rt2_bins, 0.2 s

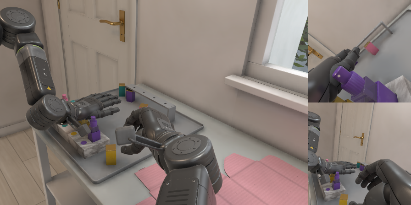R 429 -185 159, -8 71 -70, 66 57 50, 36, tips 15 21 124, 21 72 125, 4 72 125, -12 73 122, -28 75 109. L 515 79 33, 42 25 -87, -87 -16 -46, 30, tips 55 -104 74, 27 -143 97, 5 -154 102, -17 -144 97, -40 -123 85. Base. Camera 149 -551 472, 62 65 -44, 74 -68 5

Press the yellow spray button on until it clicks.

0 128 128 128 128 128 128 158 128 128 128 128 128 128 128 128 128 128 128 128 128 128 128 128 127 124 126 128 128 176 128 128 128 128 128 128 128 128 128 128 128 128 128 128 128 128 128 128
